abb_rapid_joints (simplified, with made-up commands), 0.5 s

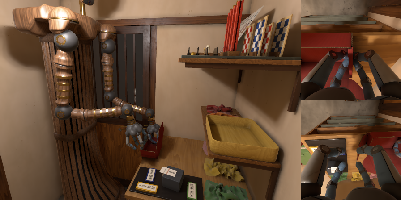R joints -12 -15 -8 111 -3 -80 -24, 475 -81 995, 28 8 -96, 68 69 26, 56, tips 0 -38 179, 38 0 179, 0 38 179, -38 0 179. L joints -5 -7 5 85 0 -64 -45, 535 247 854, 24 0 -97, -69 71 -17, 10, tips 0 16 177, 14 -1 177, 1 -14 177, -15 1 177. Torso joints 725. Base. Camera 815 -1073 1624, -25 93 -26, 97 26 2
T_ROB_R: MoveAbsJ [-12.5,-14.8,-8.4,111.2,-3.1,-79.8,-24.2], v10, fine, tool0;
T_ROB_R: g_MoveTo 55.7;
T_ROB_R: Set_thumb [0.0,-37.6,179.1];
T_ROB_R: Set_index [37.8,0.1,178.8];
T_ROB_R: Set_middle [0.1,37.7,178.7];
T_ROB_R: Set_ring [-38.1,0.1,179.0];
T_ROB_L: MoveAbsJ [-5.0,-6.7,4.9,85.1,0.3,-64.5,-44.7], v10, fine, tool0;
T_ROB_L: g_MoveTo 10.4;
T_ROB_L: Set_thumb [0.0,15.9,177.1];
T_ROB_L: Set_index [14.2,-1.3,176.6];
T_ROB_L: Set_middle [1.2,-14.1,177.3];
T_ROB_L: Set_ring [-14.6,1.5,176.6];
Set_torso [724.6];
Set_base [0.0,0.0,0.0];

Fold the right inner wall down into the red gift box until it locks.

T_ROB_R: MoveAbsJ [-11.8,-11.9,-7.3,107.5,-1.6,-80.2,-25.8], v50, fine, tool0;
T_ROB_R: g_MoveTo 55.5;
T_ROB_R: Set_thumb [0.0,-37.3,179.3];
T_ROB_R: Set_index [37.4,0.1,179.3];
T_ROB_R: Set_middle [0.1,37.3,179.1];
T_ROB_R: Set_ring [-38.0,0.1,179.3];
T_ROB_L: MoveAbsJ [-5.0,-6.8,4.9,85.2,0.3,-64.5,-44.7], v10, fine, tool0;
T_ROB_L: g_MoveTo 0.0;
T_ROB_L: Set_thumb [2.0,-5.1,163.8];
T_ROB_L: Set_index [-10.8,15.7,158.5];
T_ROB_L: Set_middle [-13.8,15.9,155.3];
T_ROB_L: Set_ring [10.5,-15.5,158.6];
